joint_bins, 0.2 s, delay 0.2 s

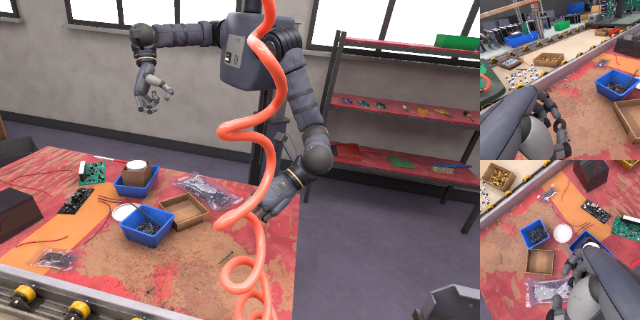R joints 85 4 -83 82 -92 70 -77, 471 189 1069, -51 59 -62, 74 -5 -67, 21, tips 16 22 106, 17 71 107, 6 44 74, -10 40 66, -21 39 60. L joints -16 28 50 95 71 -71 -14, 382 542 889, 27 -42 -86, -93 -35 -12, 9, tips 17 -30 107, 18 -63 108, 6 -44 68, -10 -41 60, -21 -40 54. Torso joints 753. Camera 733 1003 1330, -50 -73 -45, -84 53 8

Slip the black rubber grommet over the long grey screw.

109 128 131 125 132 112 131 55 128 128 128 128 128 128 128 128 128 128 128 128 128 128 128 131 112 132 136 145 122 128 14 128 128 128 128 128 128 128 128 128 128 128 128 128 128 128 128
